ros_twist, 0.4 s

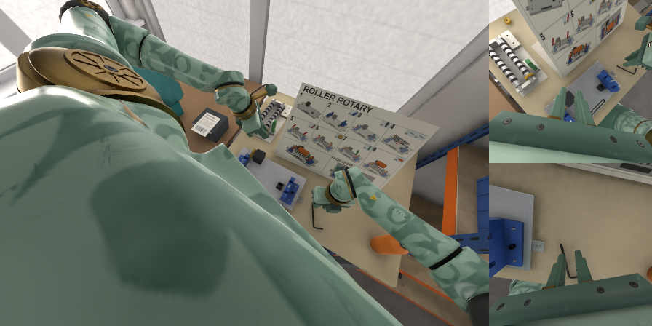R 378 -4 41, 1 -2 -100, 70 -72 2, 18. L 352 288 195, 41 -28 -87, -57 -82 0, 17. Base. Head 50 62. Camera 66 50 663, 30 36 -88, 77 -64 0

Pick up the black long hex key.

right_twist: {linear: {x: -0.008, y: 0.005, z: -0.008}, angular: {x: 0.00, y: 0.00, z: -0.01}}
right_gripper: {position: 0.018}
left_twist: {linear: {x: 0.000, y: 0.000, z: 0.000}, angular: {x: 0.00, y: 0.00, z: 0.00}}
left_gripper: {position: 0.017}
cmd_vel: {linear: {x: 0.000, y: 0.000}, angular: {z: 0.000}}
head: {pan: 0.00, tilt: 0.00}
